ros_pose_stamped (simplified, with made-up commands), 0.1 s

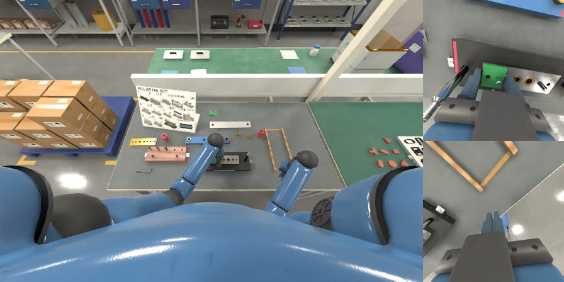R 317 -382 98, 1 0 -100, -57 -82 0, 5. L 428 -18 56, 1 0 -100, 0 -100 0, 55. Base. Head 0 60. Camera 97 0 848, 50 0 -87, 0 -100 0
right_pose: {position: {x: 0.3170, y: -0.3817, z: 0.0975}, orientation: {x: -0.954, y: 0.301, z: -0.004, w: 0.001}}
right_gripper: {position: 0.0048}
left_pose: {position: {x: 0.4284, y: -0.0182, z: 0.0555}, orientation: {x: -1.000, y: 0.002, z: -0.004, w: 0.001}}
left_gripper: {position: 0.0553}
base: {forward: 0.0000, left: 0.0000, turn_left: 0.000}
head: {pan: 0.002, tilt: 1.048}

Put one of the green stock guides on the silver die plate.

right_pose: {position: {x: 0.3170, y: -0.3817, z: 0.0977}, orientation: {x: -0.954, y: 0.301, z: -0.004, w: 0.001}}
right_gripper: {position: 0.0074}
left_pose: {position: {x: 0.4285, y: -0.0184, z: 0.0554}, orientation: {x: -1.000, y: 0.002, z: -0.006, w: 0.001}}
left_gripper: {position: 0.0607}
base: {forward: -0.0001, left: -0.0001, turn_left: 0.000}
